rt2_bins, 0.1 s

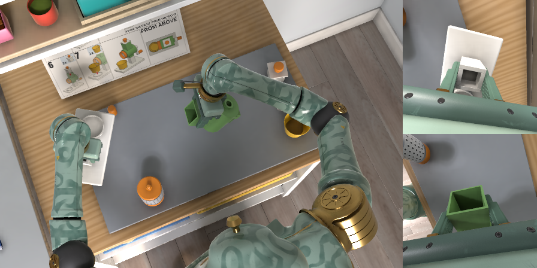R 467 -207 1011, 4 31 -95, 92 -38 -9, 52. L 565 104 978, 2 7 -100, 72 69 6, 38. Base. Camera 109 57 2292, 23 -18 -96, -61 -79 0

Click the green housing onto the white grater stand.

0 120 130 137 139 124 130 157 129 128 129 124 127 154 254 128 128 128
